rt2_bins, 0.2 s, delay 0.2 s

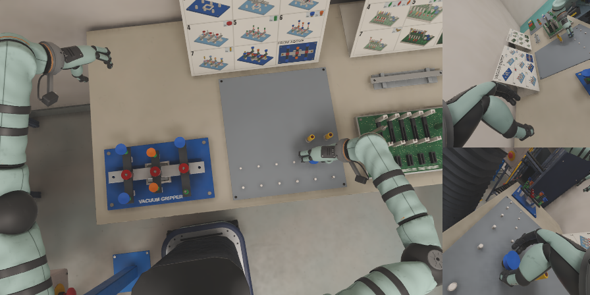R 401 -420 26, -1 1 -100, 26 97 1, 44, tips 13 11 104, 20 68 105, 5 67 105. L 662 121 296, 0 0 -100, -49 87 0, 50, tips 13 -8 105, 20 -71 106, 5 -71 106. Base. Camera 308 -125 1042, 17 -2 -99, -15 -99 0

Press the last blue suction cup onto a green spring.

0 128 128 128 128 128 128 185 128 136 128 128 120 128 128 121 128 128 128 128 128 128 128 97 128 128 128 128 128 128 128 128 128 128 128 128
